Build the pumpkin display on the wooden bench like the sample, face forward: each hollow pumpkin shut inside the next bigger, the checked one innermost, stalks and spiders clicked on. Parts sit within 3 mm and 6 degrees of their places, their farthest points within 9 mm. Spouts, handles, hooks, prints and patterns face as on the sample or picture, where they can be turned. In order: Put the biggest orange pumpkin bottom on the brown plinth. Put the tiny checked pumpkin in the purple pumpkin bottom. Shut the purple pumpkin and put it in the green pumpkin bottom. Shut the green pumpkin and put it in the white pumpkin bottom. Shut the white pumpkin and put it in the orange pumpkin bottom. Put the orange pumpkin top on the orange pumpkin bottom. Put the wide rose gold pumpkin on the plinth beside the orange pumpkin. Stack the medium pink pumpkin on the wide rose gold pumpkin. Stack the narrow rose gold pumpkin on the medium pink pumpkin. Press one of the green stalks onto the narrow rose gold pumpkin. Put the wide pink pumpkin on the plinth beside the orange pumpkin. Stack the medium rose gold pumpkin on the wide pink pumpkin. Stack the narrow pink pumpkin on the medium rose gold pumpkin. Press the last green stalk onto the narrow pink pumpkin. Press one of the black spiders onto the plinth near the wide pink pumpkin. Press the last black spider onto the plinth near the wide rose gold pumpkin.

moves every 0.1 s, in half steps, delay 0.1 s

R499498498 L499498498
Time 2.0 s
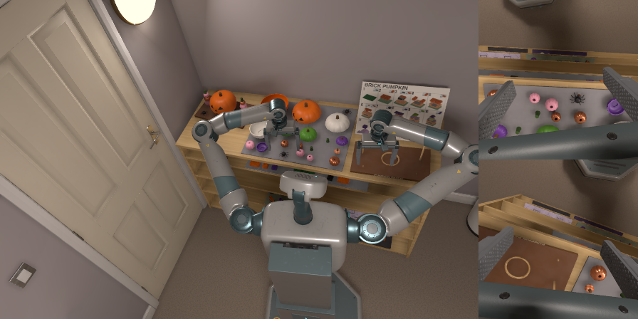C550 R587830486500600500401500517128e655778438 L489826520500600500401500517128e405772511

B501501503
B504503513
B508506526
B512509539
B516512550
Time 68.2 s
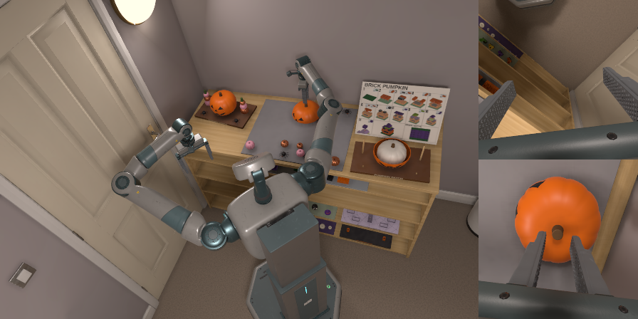C550 R528866644500600500531500595036e550815563 L383826512500600500413500451128e323772452

R496542495
R498542497
R499538496
R498528497
R499516496
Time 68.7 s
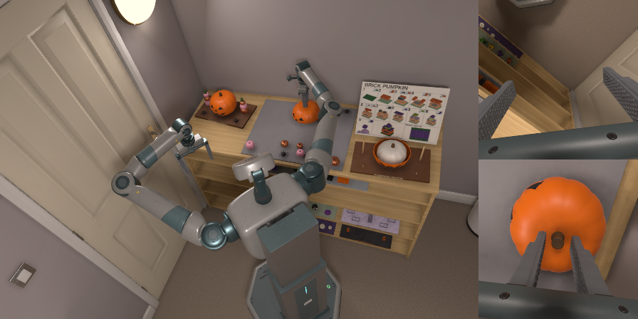C550 R527874644500600500531500595036e551818562 L383826512500600500413500451128e323772452

hold
hold
hold
R499496498500500500464
hold
hold
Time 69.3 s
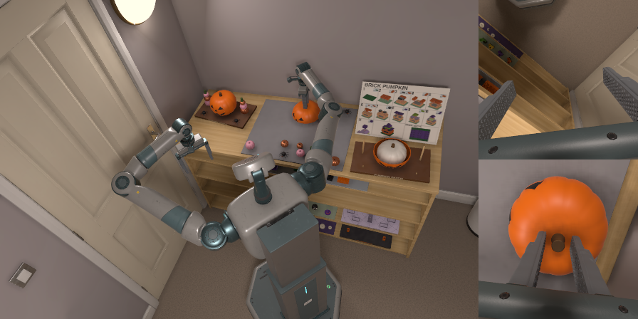C550 R527876644500600500532500595028e551820562 L383826512500600500413500451128e323772452

R499496496
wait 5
R499496496
hold
hold
R500476493
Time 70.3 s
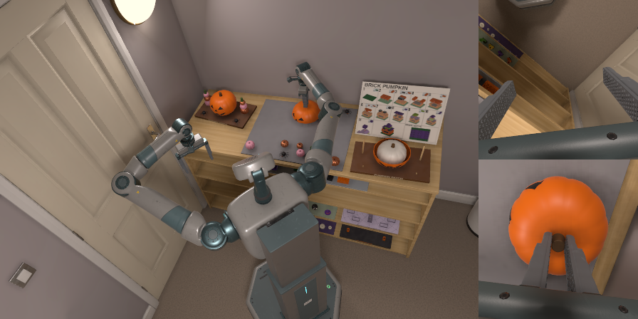C550 R527876644500600500531500595019e551820562 L383826512500600500413500451128e323772452

R502456489
R511444467501498502500
R523446439500494500500
R540452409500490500500
R549454388500488500500
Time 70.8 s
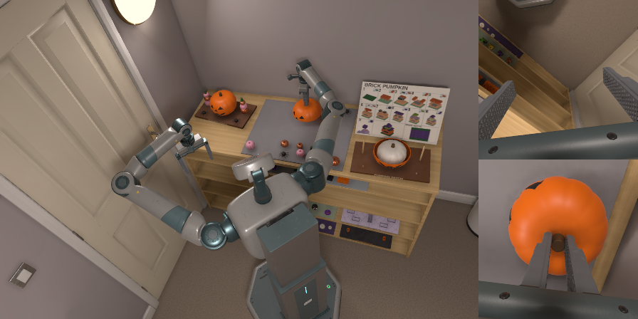C550 R529870640500600500530500595019e557818560 L382826512500600500413500451128e323772452

R556454376498488501500
R558454372498486501500
R559454371498486501500
R562456371498486501500
R565454374498486501500
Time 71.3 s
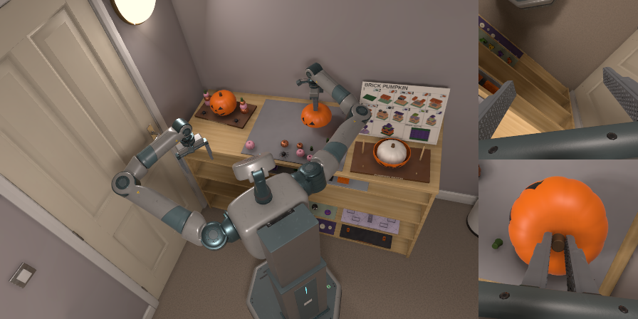C550 R541861616500600501521499598019e583816544 L383826512500600500413500451128e323773452

R567452377497486500500
R571452380497484500500
R573452383497484500500
R577450385498484501500
R582450389498484501500
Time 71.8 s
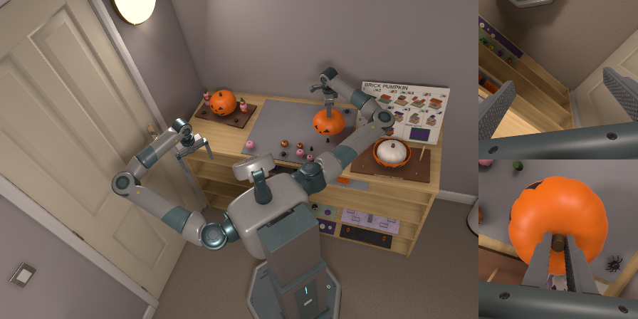C550 R555851590500600501510499599019e603809524 L383826512500600500413500451128e323773452

R587450392498484501500
R593454396498484501500
R599460401500482500500e545448371
R606468404500482500500e535428364
R610474410499482498500e524414359
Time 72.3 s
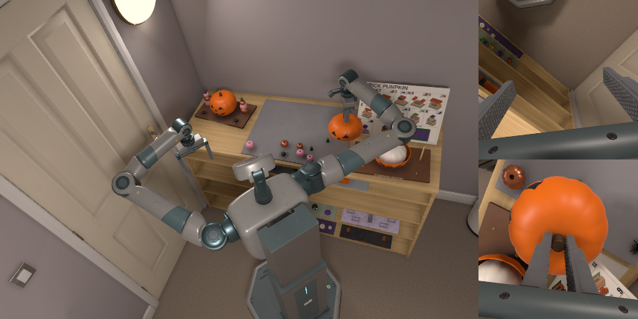C550 R574842569499600501498499600019e616799498 L383826512500600500413500451128e323773452

R617478416499482498500e512420370
R620482423499482498500e508452385
R619484429500480500500
R613490438500482500500
R602494446502484499500
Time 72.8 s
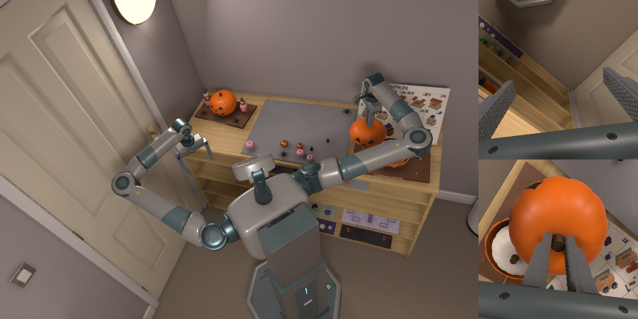C550 R599839552499600500484500599019e620786470 L382826512500600500413500451128e323773452

R577500459500488497500
R553504471
R527504483499496498500
hold
hold
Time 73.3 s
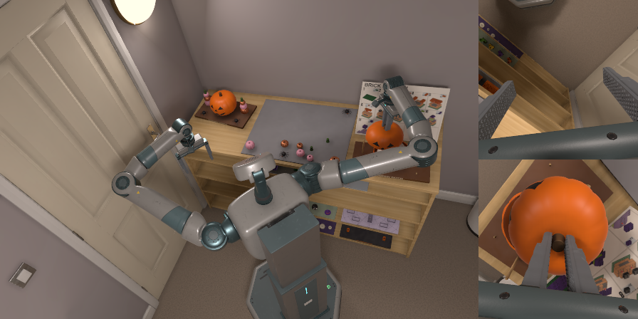C550 R615839544500600500476500597019e620785460 L383826512500600500413500451128e323773453

hold
hold
hold
R499496498
R499498498
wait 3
R513484481
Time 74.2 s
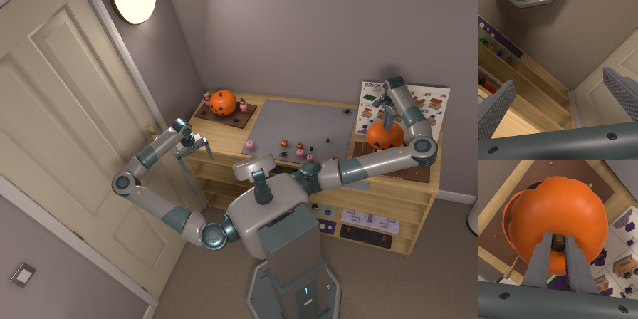C550 R616840544500600500476500597019e620785460 L383826512500600500413500451128e323773453

R529476464e493478470
R540478453e490470455
R540492453e489472458
R529516464
R518538477
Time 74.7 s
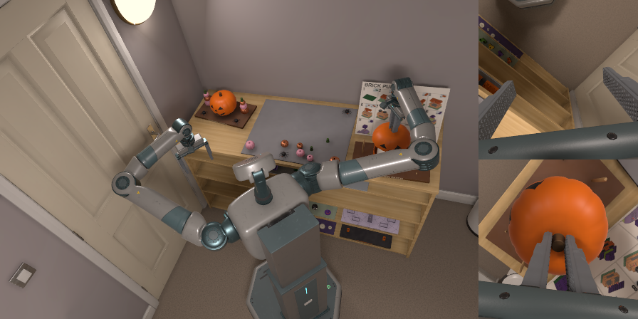C550 R622837537500600500476500597019e619782453 L383826512500600500413500451128e323773453

R511560487
R506572491
R503574493
R501568494
R499554496
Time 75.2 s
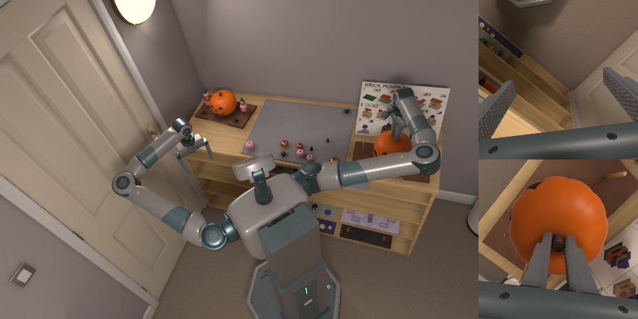C550 R624851535500600500476500597019e620785450 L383826512500600500413500451128e323773453

R498540497
R498530497
R499524498e504516502
hold
hold
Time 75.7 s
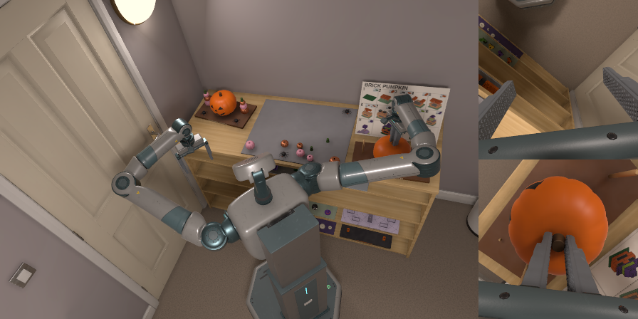C550 R624859535500600500476500597019e620787450 L382826512500600500413500451128e323773453

R500506497
R500500497
hold
hold
hold
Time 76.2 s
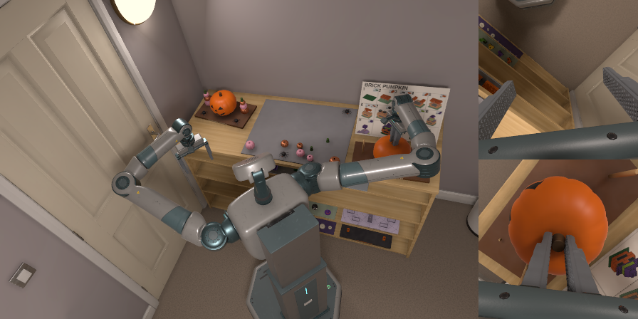C550 R624859535500600500476500597019e620788450 L383826512500600500413500451128e323773453

R500496497
hold
hold
hold
R498498497500500500512
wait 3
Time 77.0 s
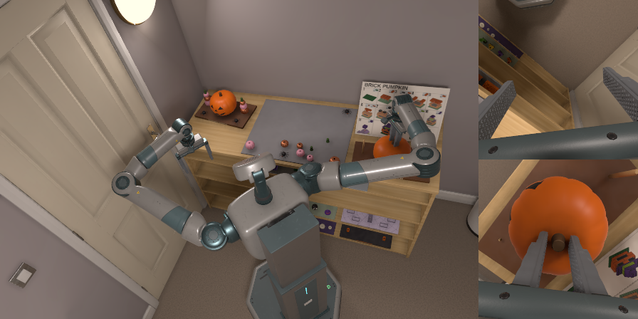C550 R624859535500600500475500597031e620788450 L383826512500600500413500451128e323773453

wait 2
R499476498
R494456499
R480446500502502499500
R463454500
R442474502500504500500
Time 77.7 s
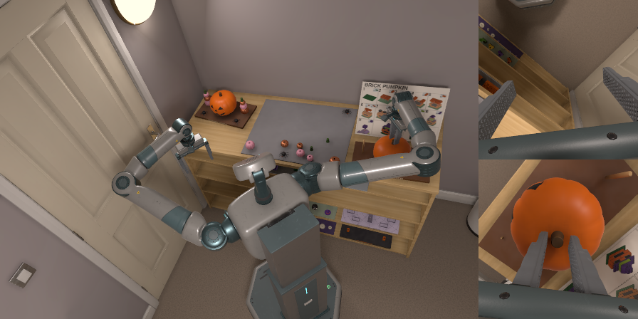C550 R623854535500600500476500597031e620786450 L383826512500600500413500451128e323773453

R426494504500506500500
R410512506500506500500e502500516
R400524506500506500500e504506522
R389532507501508502500e503506532
R383536508501508502540e505508541
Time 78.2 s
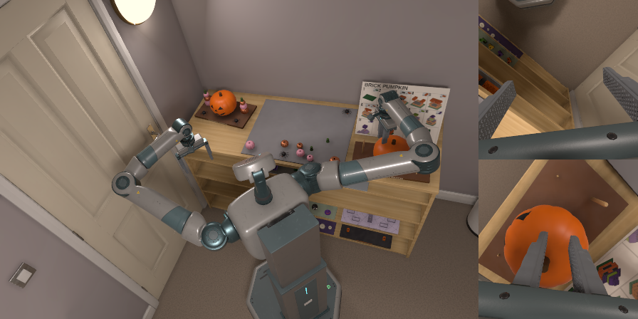C550 R608853536501600500479500598031e620784452 L383826512500600500413500451128e323773453

R380542508500508503540e504508554
R380548508500508503540e504512564
R381554507498508501511e504512571
R384558507500508500500e503520579
R384560507501508502500
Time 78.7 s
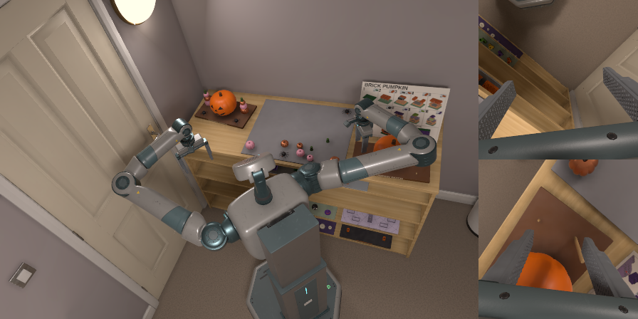C550 R583862538501600500486500599072e621786463 L382826512500600500413500451128e323773453

R387562508501508502500
R396558506501508502500
R407550505501506502500
R428538503501506502500
R447526502
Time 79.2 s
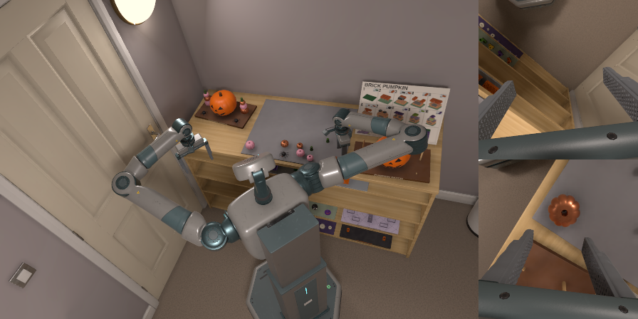C550 R560875540501600500491500600071e619791482 L383826512500600500413500451128e323773453

R470514500
R486506498
hold
hold
hold
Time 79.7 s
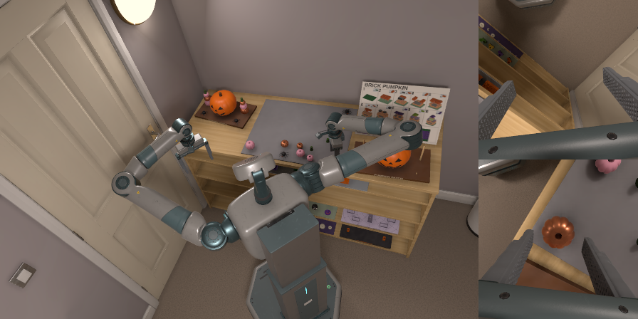C550 R553879541500600500493500600071e618794489 L383826512500600500413500451128e323773453

hold
hold
R502498499
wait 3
R499518498
R499538498500498500500
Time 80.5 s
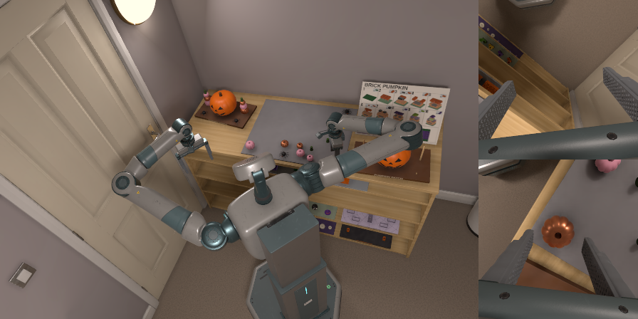C550 R553879541500600500493500600071e618794489 L383826512500600500413500451128e323773453

R498558497
R499562498
R499556496
R500542497
R499524496
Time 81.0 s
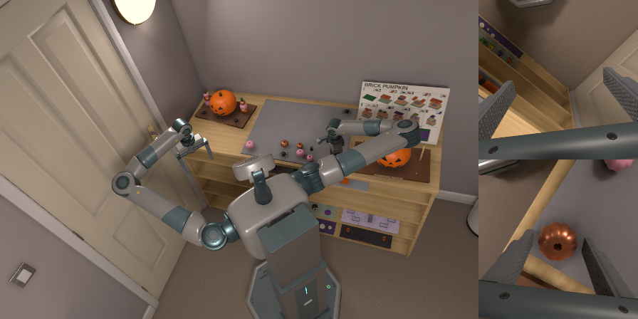C550 R553891541500600500492500600071e617795493 L383826512500600500413500451128e323773453

hold
hold
hold
R499498498500500500460
R499498498500500500460
R499498498500500500460
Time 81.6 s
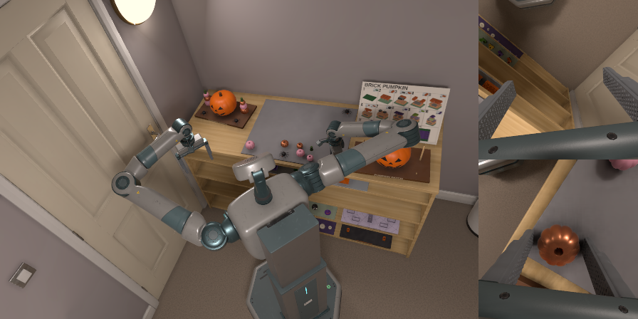C550 R553894541500600500492500600059e617795494 L383826512500600500413500451128e323773453

R500496497500500500490
R500496497500500500490
R500496497500500500490
R499498498
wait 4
R502476499e503504493
R508454497e506498478
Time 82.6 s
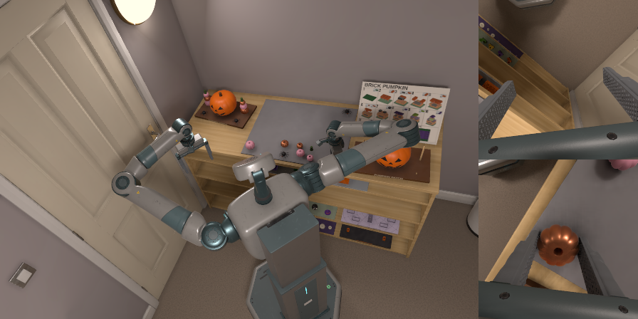C550 R553893541500600500492500600056e617795494 L383826512500600500413500451128e323773453

R528434494
R553426491500502500500
R576420489
R592416488
R599412487500502500500e505464405
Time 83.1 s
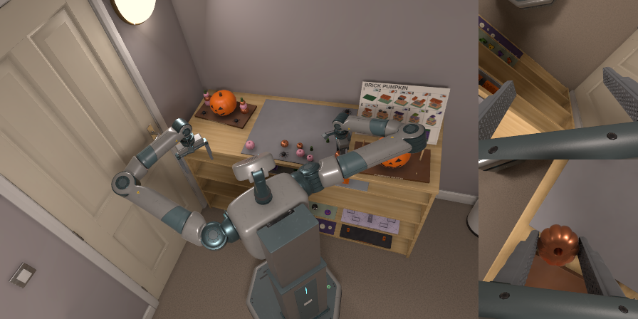C550 R560881540500600500493500600056e619791483 L383826512500600500413500451128e323773453

R602412488e503472409
R605414488500504497500e500478418
R607420487
R611426486
R615432486500502500500
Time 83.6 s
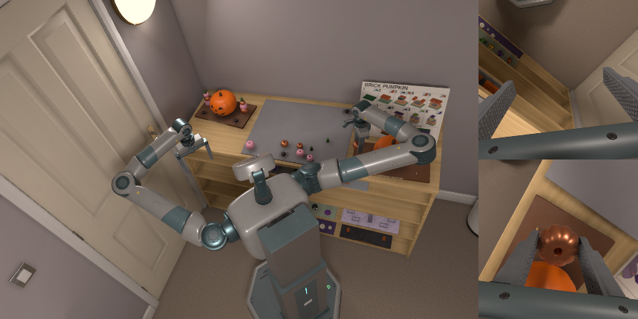C550 R585862538500600500495500600056e620785463 L383826512500600500413500451128e323773453

R621440486500504500500
R623446485
R625454486e496496471
R627462485500502497500e498500480
R630476485500504497500e501506487
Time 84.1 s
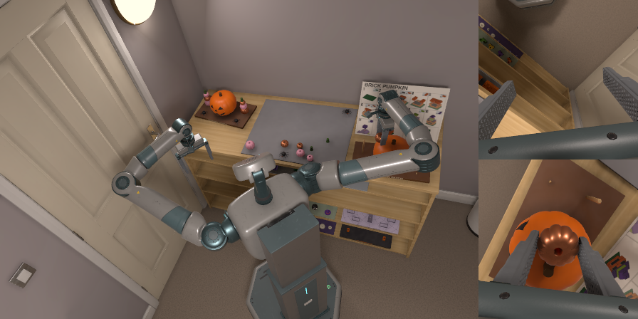C550 R611850536499600500496500600056e619782452 L383826512500600500413500451128e323773453

R633490485e502508496
R633504485500504497500e505514506
R631516484
R630528485
R627534485500502497500
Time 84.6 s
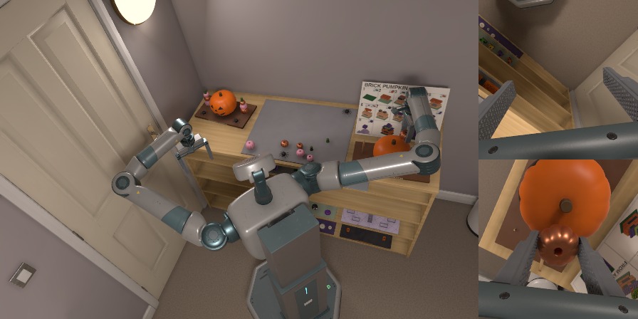C550 R636849534499600500499500600056e620784450 L383826512500600500413500451128e323773453

R618536486500504497500
R605532488
R582526490
R560518494
R534510495
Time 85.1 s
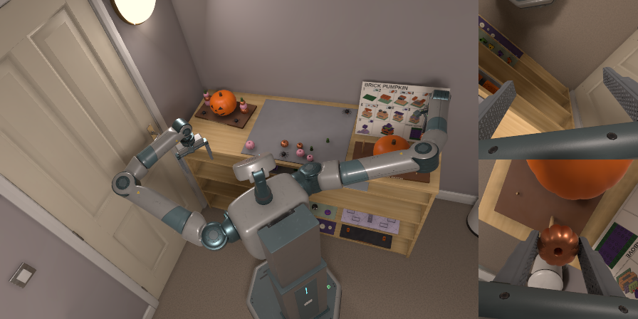C550 R662857531499600500501500600056e621788456 L383826512500600500413500451128e323773452

hold
hold
hold
R486498491
R471502484500502500500e500504476
R466508480
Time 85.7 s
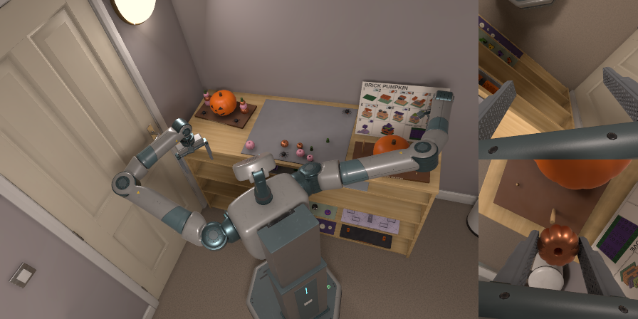C550 R664858531500600500501500600056e621789457 L382826512500600500413500451128e323773452

R470514482
R482520486
R490526493
R496526498
R499520498
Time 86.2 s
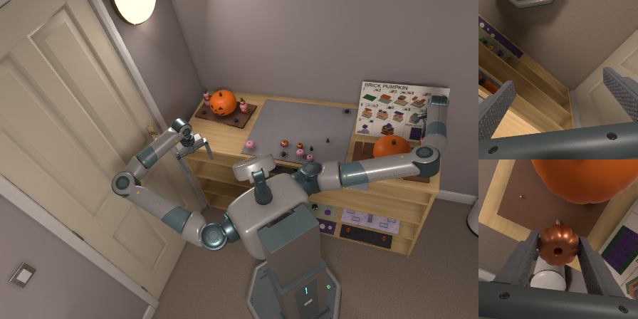C550 R659862528500600500501500600056e621790452 L382826512500600500413500451128e323773453

R499512498
hold
hold
hold
R498522497
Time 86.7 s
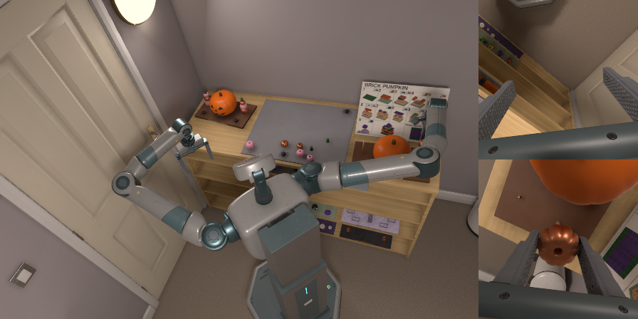C550 R659865528500600500501500600056e621791452 L383826512500600500413500451128e323773453

R498550497
R498578497
R499590498e506540508
R497592500e506546508
R498588497
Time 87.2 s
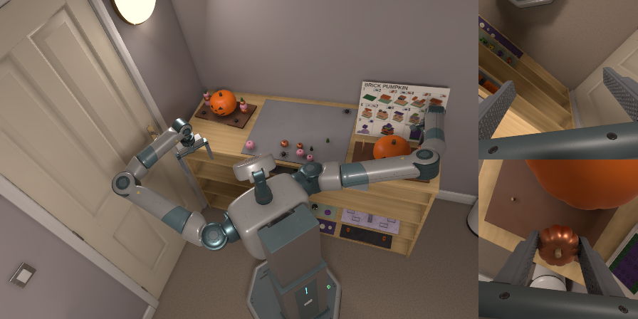C550 R659878528500600500501500600056e622795452 L383826512500600500413500451128e323773453

R498572497
R498554497
R497530500
hold
hold
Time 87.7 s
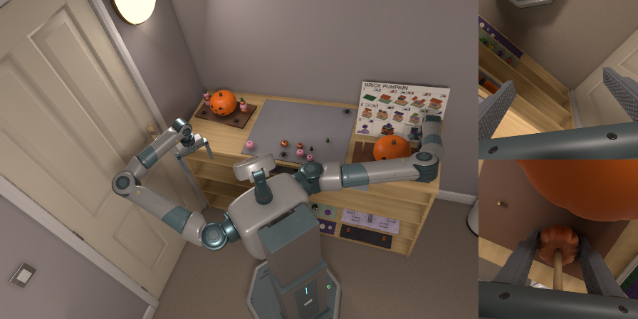C550 R659891528500600500501500600056e623802454 L383826512500600500413500451128e323773452

hold
R499498498
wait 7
R499498498500500500512
hold
hold
hold
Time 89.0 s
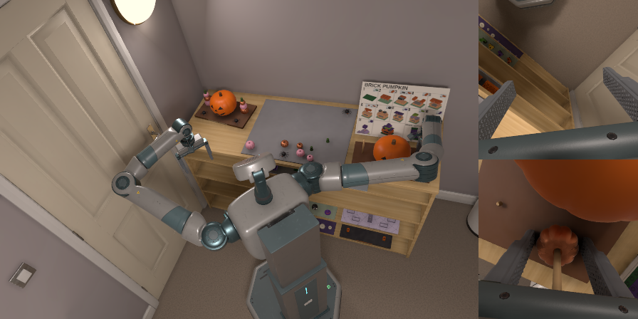C550 R659891528500600500501500600068e623802454 L383826512500600500413500451128e323773453

hold
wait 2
R500492497
R498470497
R493440497
R481406501500502500500
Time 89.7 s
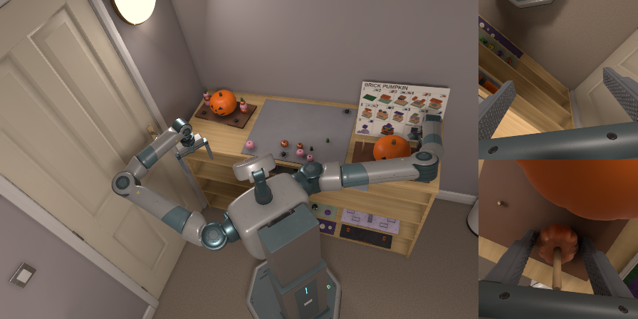C550 R659889528500600500501500600068e623802454 L383826512500600500413500451128e323773453

R467384506500504500500e493452487
R450372509500508500500e491448484
R437374511500510500500e491448487
R416390517500512500500e491450494
R398410522500516500500
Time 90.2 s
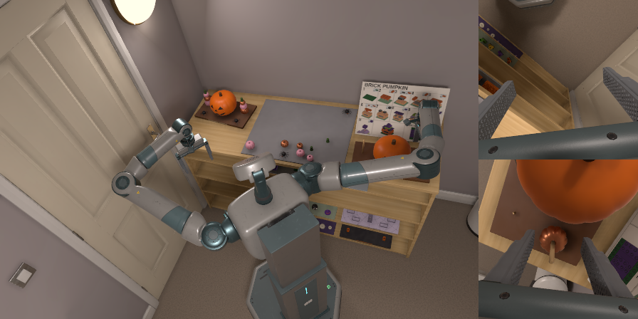C550 R650865530501600500506500600068e621791450 L382826512500600500413500451128e323773453

R378436526500518503500
R368456529500520503494
R362476531500522503500
R360492532501522502500e500488527
R359506533501522502500e503496538
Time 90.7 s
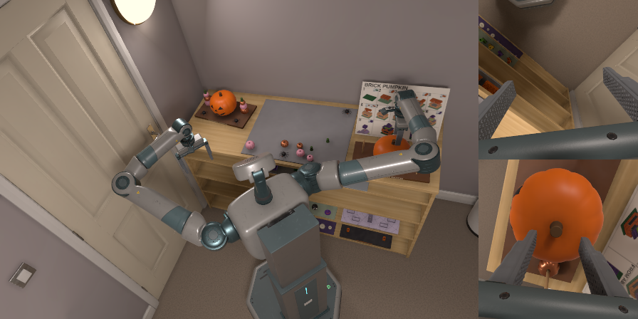C550 R627853536501600500518500598062e619782451 L382826512500600500413500451128e323773453

R359514530501522502500e502500548
R359520530500522503500e502500558
R359524530500522503500e504506566
R360526532501522502500
R360528532501520502500
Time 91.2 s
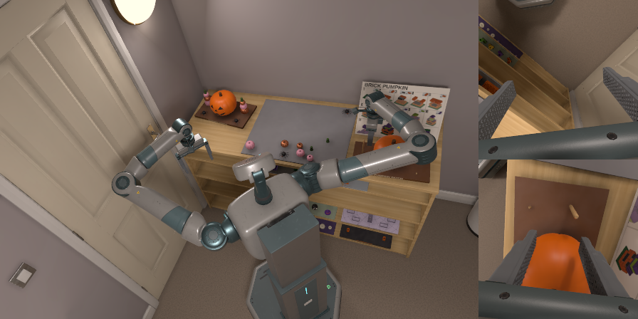C550 R595857543501600500535500594062e619781461 L382826512500600500413500451128e323773453

R362532531501520502500
R362534531501520502500
R363536530501522502500
R363536530500522503500
R365536529500522503500
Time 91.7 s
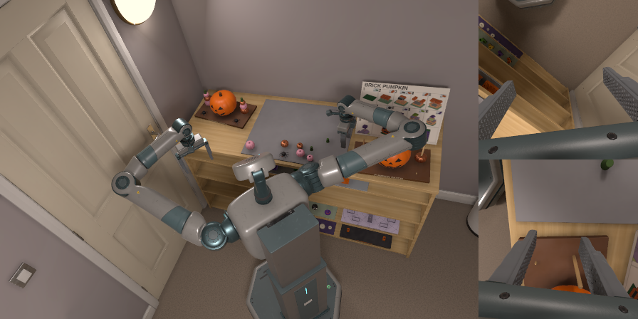C550 R566864550501600500549499587062e618785482 L382826512500600500413500451128e323772453

R365538529501522502500
R363538530501520502500
R363538530501520502500
R363536530501520502500
R366536530501522502500
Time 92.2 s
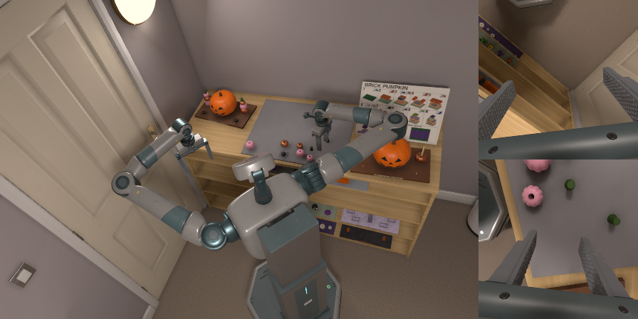C550 R537873557500600499562500578062e611801511 L383826512500600500413500451128e323772453

R375534529501520502500
R387530525500518500500e413582602
R410524518500514500500
R432516512502510499500
R462508505503506500500
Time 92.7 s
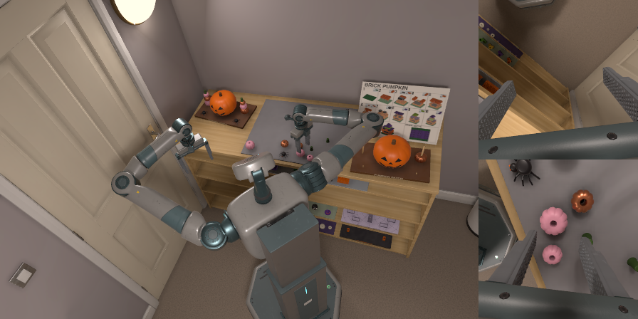C550 R512880563500600499572500569062e594820534 L382826512500600500413500451128e323772453

R483502500
hold
hold
hold
R500516500
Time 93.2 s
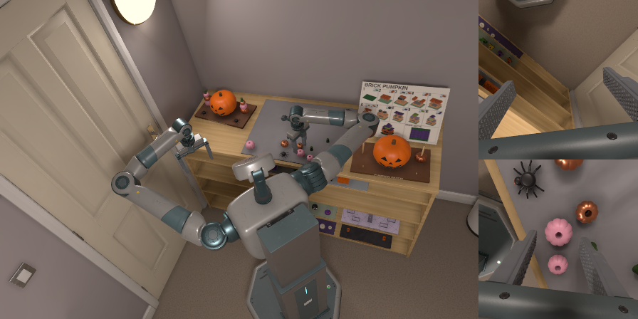C550 R509881563500600500573500568062e590823538 L383826512500600500413500451128e323772453

R500536500
R500552500
R499554498
R499548498500500500500
R500538497
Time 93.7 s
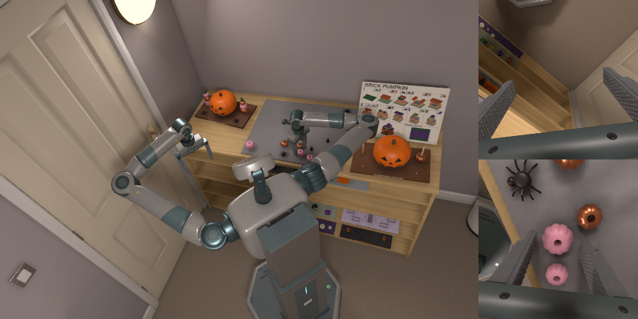C550 R509889564500600500573500568062e590825537 L383826512500600500413500451128e323772453

R500520497
R500508497
hold
hold
hold
R499498498500500500460
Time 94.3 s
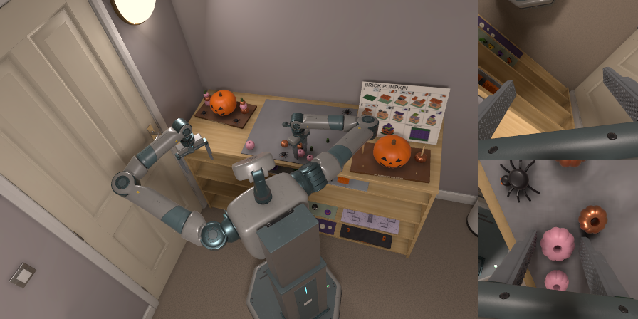C550 R509893564500600500573500568062e590827537 L383826512500600500413500451128e323772453

R499498498500500500460
R498496497500500500460
R498496497500500500490
R499496498500500500490
R500498497500500500490
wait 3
